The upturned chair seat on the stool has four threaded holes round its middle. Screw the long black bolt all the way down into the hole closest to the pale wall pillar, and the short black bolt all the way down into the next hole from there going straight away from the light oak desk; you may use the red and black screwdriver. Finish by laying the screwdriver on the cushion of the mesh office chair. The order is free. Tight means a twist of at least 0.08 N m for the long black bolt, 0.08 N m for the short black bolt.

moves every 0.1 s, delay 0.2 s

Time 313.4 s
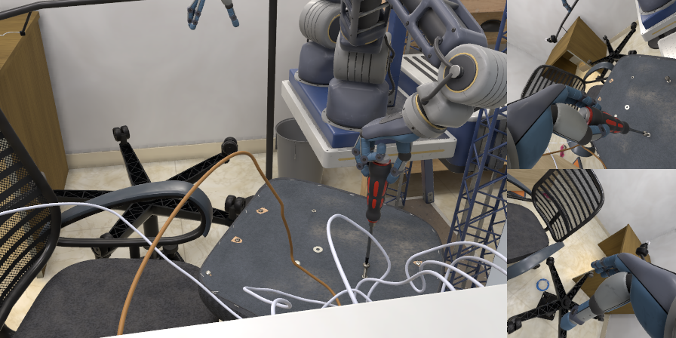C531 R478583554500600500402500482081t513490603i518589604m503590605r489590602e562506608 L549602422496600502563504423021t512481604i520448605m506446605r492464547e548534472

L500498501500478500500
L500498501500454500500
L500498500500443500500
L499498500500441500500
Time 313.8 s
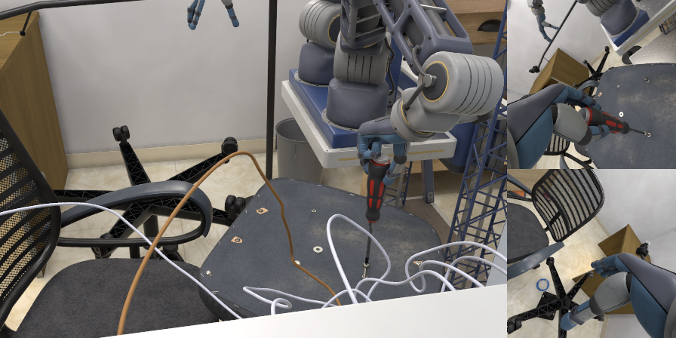C531 R478583554500600500402500482081t513490603i518589604m503590605r489590602e562506608 L549602422496600503567504426021t511481604i520448605m507446605r492464547e549532475

L500498500500442500500t503477494
L501498500499443500500
L501498500499442500500
L500498500500442500500
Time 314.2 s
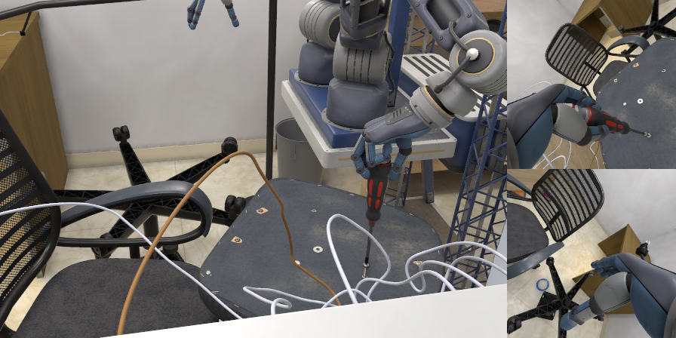C531 R478583554500600500402500482081t513490603i518589604m503590605r489590602e562506608 L549602421496600499600504504022t511481604i520448605m507446605r492464547e549521489

L501499500500443500500
L501499500499447500500
L501500500499466500500
L501500500500492500500
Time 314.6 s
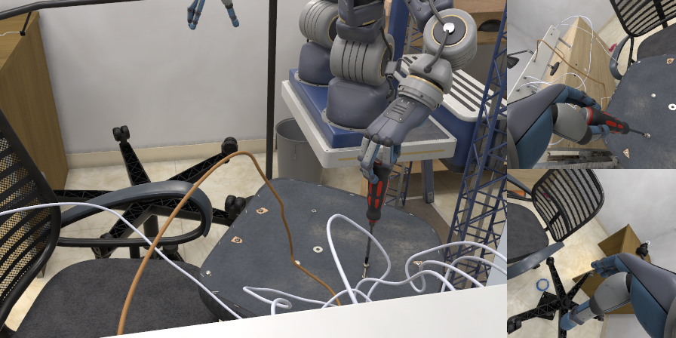C531 R478583554500600500402500482081t513490603i518589604m503590605r489590602e562506608 L549602421498600496562505578022t512481605i520448605m507445605r492464547e547512507

L501500499500523500500
L500500500500546500500t504477493m498514493
L501500501499556500500
L501500501499559500500e506522455
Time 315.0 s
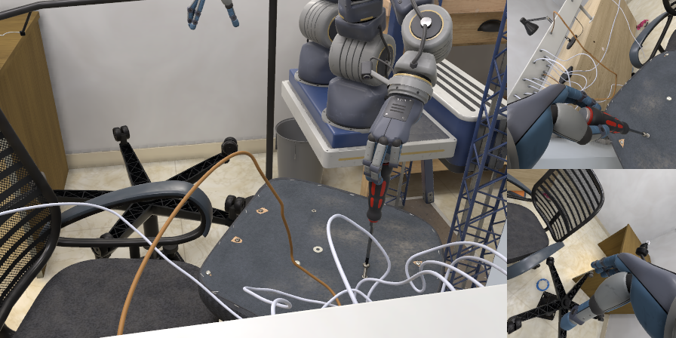C531 R478583554500600500402500482081t513490603i518589604m503590605r489590602e562506608 L549602421498600496565505576022t512481605i520447605m507445605r492464547e547514502

L501500501500559500500
L502500501501558500500
L502500501501558500500t500478493
L502500501500558501500
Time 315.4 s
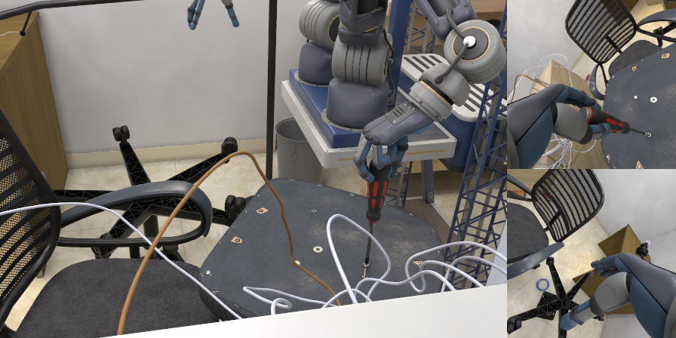C531 R478583554500600500402500482081t513490603i518589604m503590605r489590602e562506608 L549602421496600498600504498021t515480605i519447605m505446605r492464547e549524484

L501500501500558501500
L501500501501554500500
L500500501501534500500
Lt498478493
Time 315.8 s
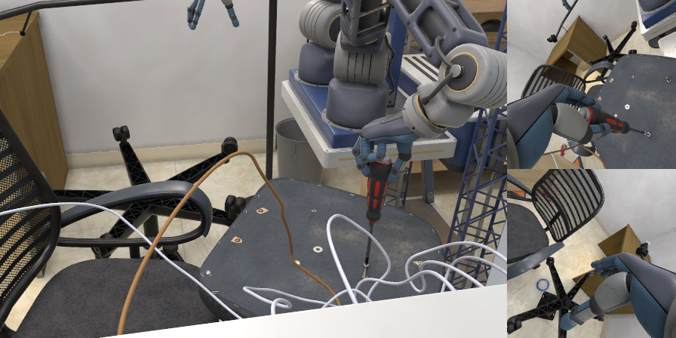C531 R478583554500600500402500482081t513490603i518589604m503590605r489590602e562506608 L549602421496600502563504423021t515480605i519447605m505446605r492464547e548535472

hold
hold
hold
hold
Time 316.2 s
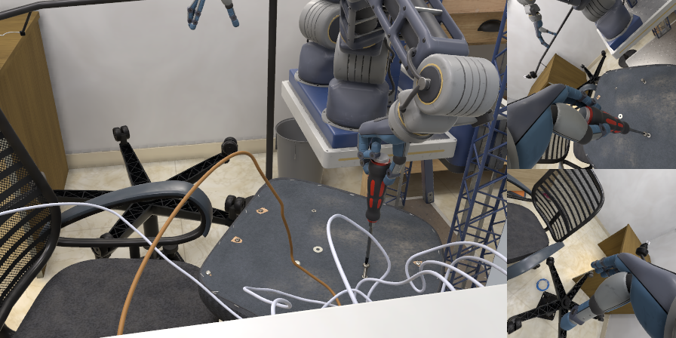C531 R478583554500600500402500482081t513490603i518589604m503590605r489590602e562506608 L549602422497600504547505412021t513480604i519447605m505446605r492464547e547536472

L501499501
L501498501500496500500
L501498500499476500500
L500498500500455500500
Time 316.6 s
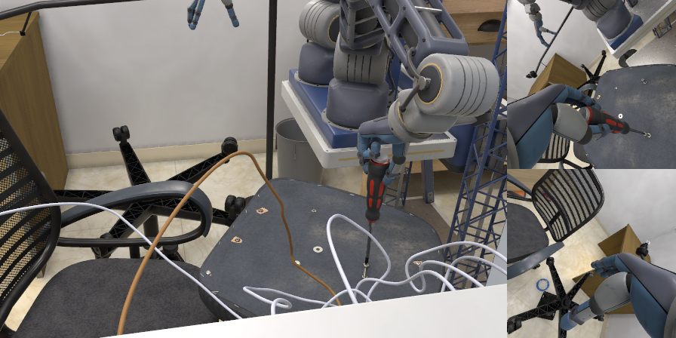C531 R478583554500600500402500482081t513490603i518589604m503590605r489590602e562506608 L549602422497600504549505413021t513480604i519447605m505445605r492464547e547535472

L500498501500444501500
L500498501500442501500e507472529
L500498500500442500500
L500498500500442500500
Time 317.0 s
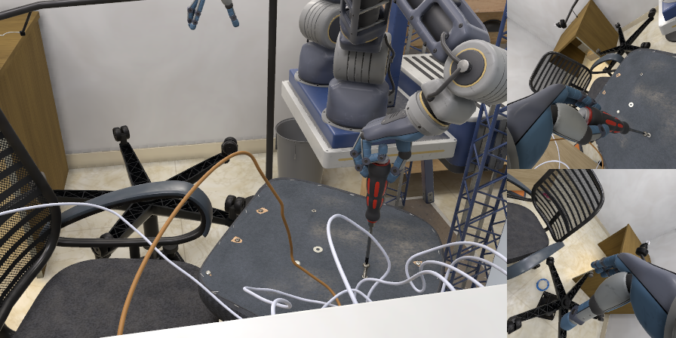C531 R478583554500600500402500482081t513490603i518589604m503590605r489590602e562506608 L549602421495600500596505471021t512480604i519447605m505445605r492464547e549526481

L500498500500442500500
L501498500499443500500
L501499499499443500500
L502499500500446500500
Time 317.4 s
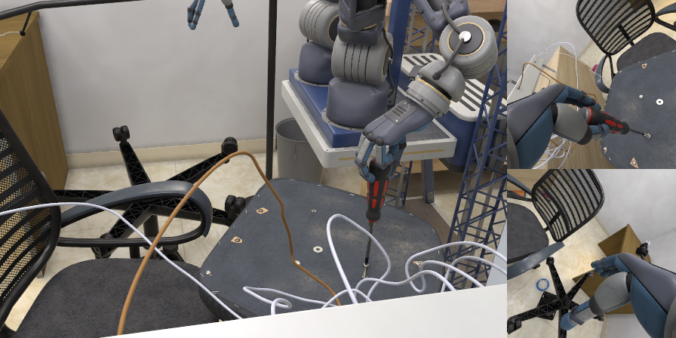C531 R478583554500600500402500482081t513490603i518589604m503590605r489590602e562506608 L549602421497600496583505555021t512480604i519447605m505445605r492464547e548515499

L502500500500466500500
L501501500499492500500
L501500500499523499500
L500500500500547499500
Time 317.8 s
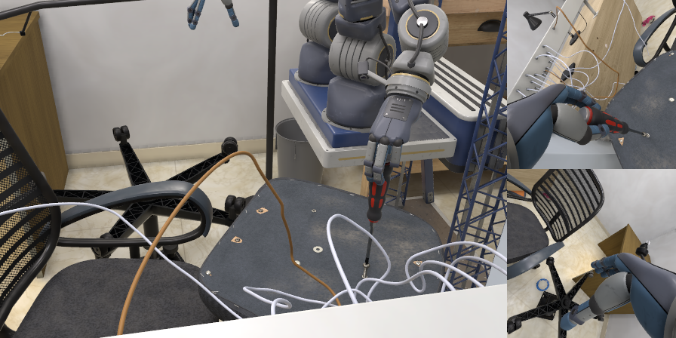C531 R478583554500600500402500482081t513490603i518589604m503590605r489590602e562506608 L549602421498600495547505588021t512480604i519447605m505445605r492464547e547511509

L501500500500557500500
L501500501500558500500
L501500501500559500500
L502500501501559501500
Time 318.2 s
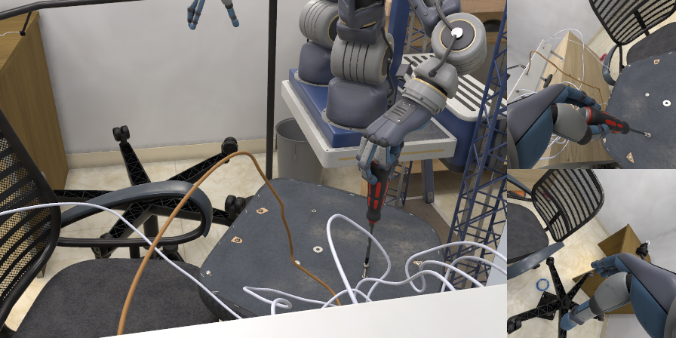C531 R478583554500600500402500482081t513490603i518589604m503590605r489590602e562506608 L549602421497600497595504531021t512480604i519447605m505445605r492464547e548518493

L502500502501558501500
L502500502500558500500
L501500501500558500500
L501500500500553500500
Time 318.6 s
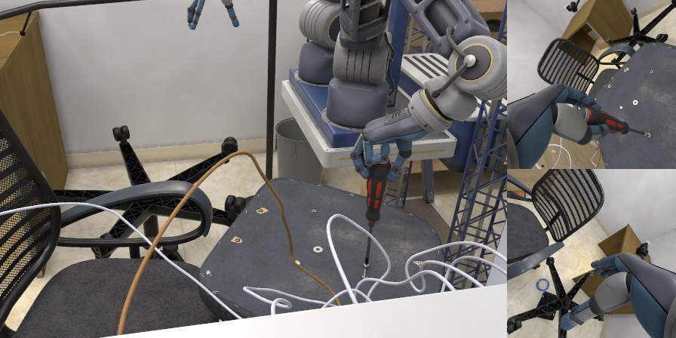C531 R478583554500600500402500482081t513490603i518589604m503590605r489590602e562506608 L549602422496600501584504446021t512480604i519447605m505445605r492464547e549530477

L501499500500533500500
L501498501500508500500
L500498501500478500500e508492506
L500498501500454500500
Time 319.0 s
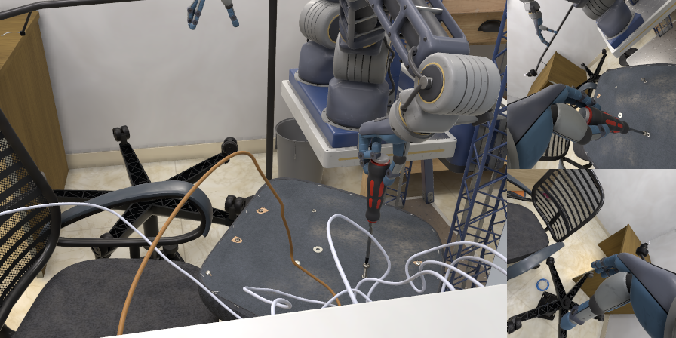C531 R478583554500600500402500482081t513490603i518589604m503590605r489590602e562506608 L549602422497600503549504413021t512480604i519447605m505445605r492464547e546535472

L500498500500443501500t502478493
L500498500500442501500
L500498500500442500500
L500498500500442500500
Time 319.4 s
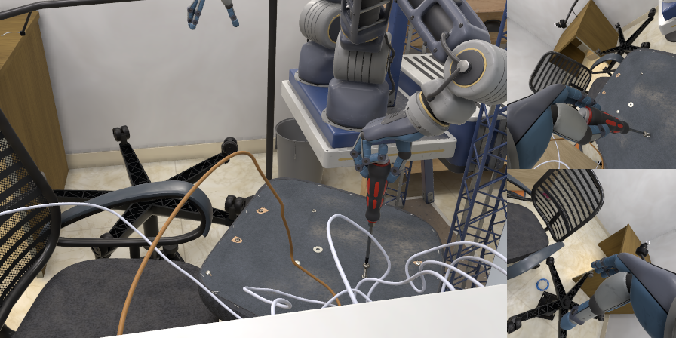C531 R478583554500600500402500482081t513490603i518589604m503590605r489590602e562506608 L549602421495600500596505471021t512480604i519447605m505445605r492464547e549526480

L500498500499442500500
L501498500499442500500
L501499500500443500500
L501499500500447500500
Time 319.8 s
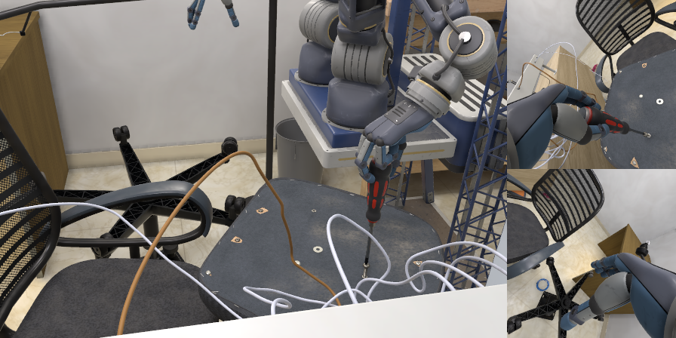C531 R478583554500600500402500482081t513490603i518589604m503590605r489590602e562506608 L549602421497600496583505555021t512480604i519447605m505445605r492464547e548515499

L502500500499466500500
L502500500499492500500
L500500499500523500500
L500500500500546499500
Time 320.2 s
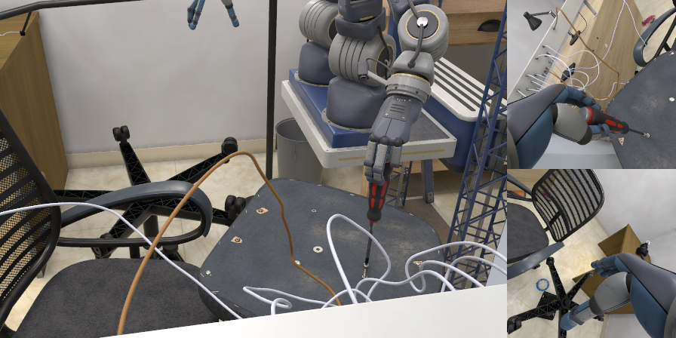C531 R478583554500600500402500482081t513490603i518589604m503590605r489590602e562506608 L549602421498600495547505588021t512480604i519447605m505445605r492464547e547511509

L501500501500556500500
L501500501500559500500
L502500501500559500500
L502500501500559501500
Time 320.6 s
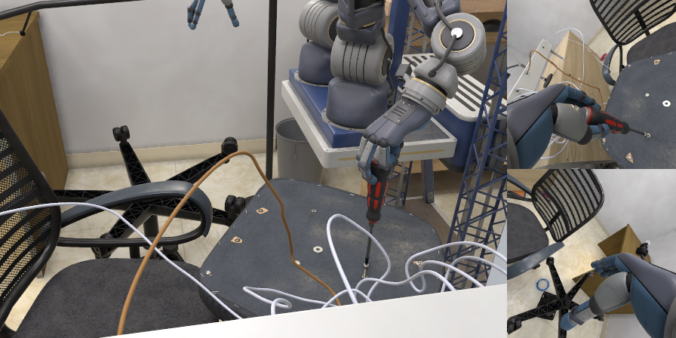C531 R478583554500600500402500482081t513490603i518589604m503590605r489590602e562506608 L549602421497600497595504531021t513480604i519447605m505445605r492464547e548518492

L502500501500558501500
L501500501500558500500
L501500501500558500500e497524475
L501500501501554500500
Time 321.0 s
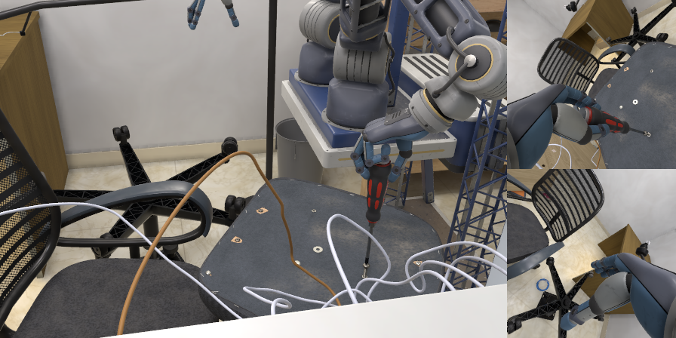C531 R478583554500600500402500482081t513490603i518589604m503590605r489590602e562506608 L549603421496600501584504446021t513480604i519447605m505445605r492464547e548530477

L501500501501533500500
L500500501500512500500
hold
hold
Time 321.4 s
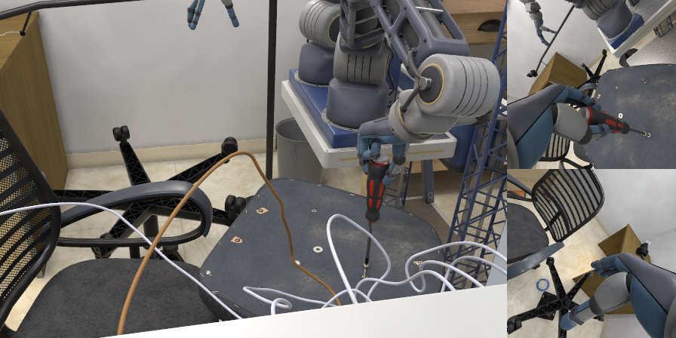C531 R478583554500600500402500482081t513490603i518589604m503590605r489590602e562506608 L549603422497600504547505412021t513480604i519447605m505445605r492464547e547535472

L500499500
L500498500500495500500
L500498501500475500500
L501498501500454500500
L501498500500444501500
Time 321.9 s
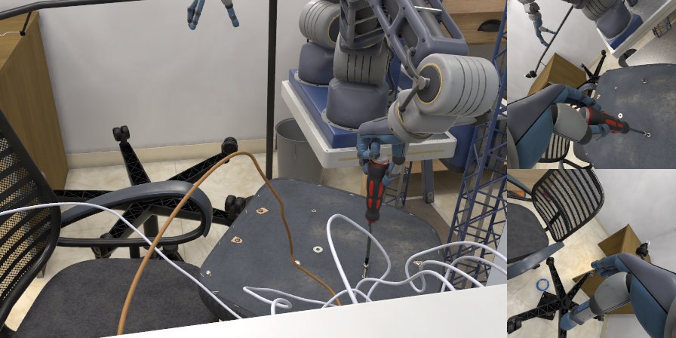C531 R478583554500600500402500482081t513490603i518589604m503590605r489590602e562506608 L549603421497600503553504415021t513480604i519447605m505445605r492464547e547534473

L500498500500442501500
L500498500500442500500
L500498500500443500500e501471540
L500498500499443500500
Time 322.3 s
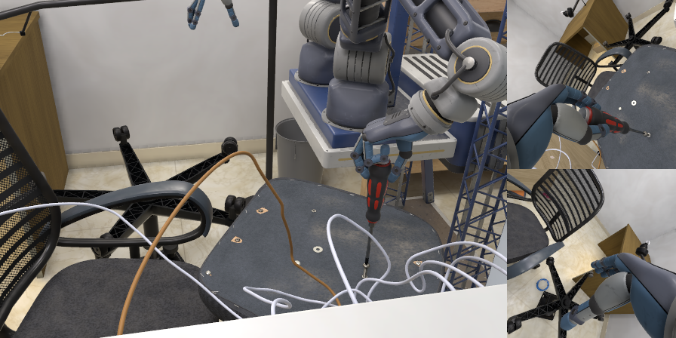C531 R478583554500600500402500482081t513490603i518589604m503590605r489590602e562506608 L549602421495600500598505482021t513480604i519447605m505445605r492464547e549524484

L501498500499442500500
L501499500500442500500
L501499500500447500500
L501500500499467500500
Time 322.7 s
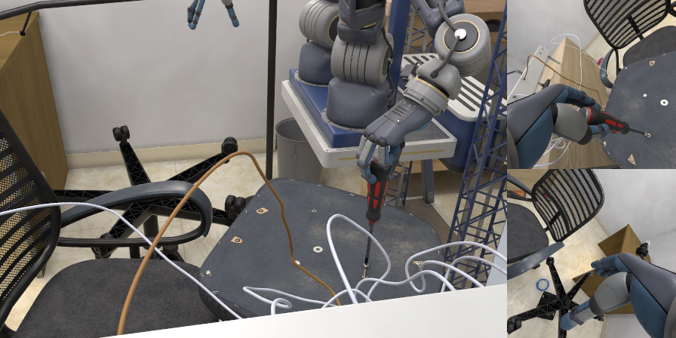C531 R478583554500600500402500482081t513490603i518589604m503590605r489590602e562506608 L549602421497600496577505564021t513480604i519447605m505445605r492464547e548513503

L501501500499492500500
L501500500500522500500
L501500500500546499500
L501500500500557500500
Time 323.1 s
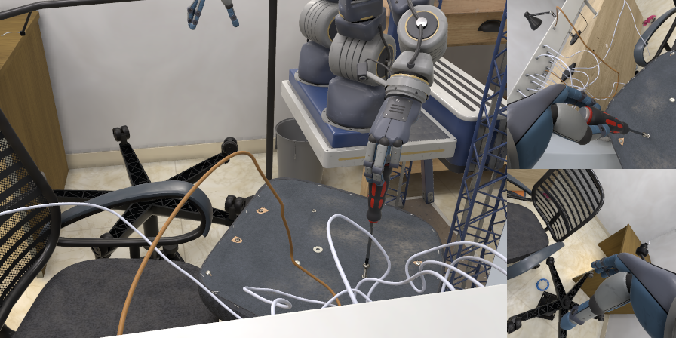C531 R478583554500600500402500482081t513490603i518589604m503590605r489590602e562506608 L549603421498600495551505586021t513480604i519447605m505445605r492464547e547512506

L501500501500559500500
L502500502500559500500
L502500502500559501500
L501500501500558501500
